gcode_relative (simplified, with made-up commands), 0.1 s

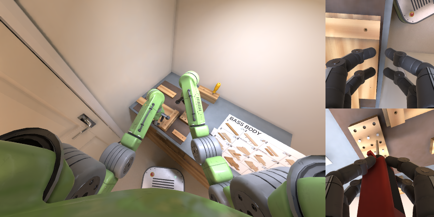R 555 -124 199, 21 -18 -96, 77 64 5, 13, tips 19 -13 145, 18 16 145, -18 26 146, -18 -22 146. L 443 74 120, 0 -1 -100, -86 51 -1, 13, tips 18 15 146, 18 -14 146, -18 -14 145, -18 14 146. Base. Camera 104 8 795, 55 5 -83, 10 -100 0

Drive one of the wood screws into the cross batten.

T1 G91 G1 X-0.5 Y1.7 Z-1.4 A0.0 B0.0 C0.0 S0.0
T1 M100 (index) 1.0 0.0 0.0
T2 G91 G1 X-0.5 Y2.0 Z-0.2 A0.0 B0.0 C0.0 S6.7
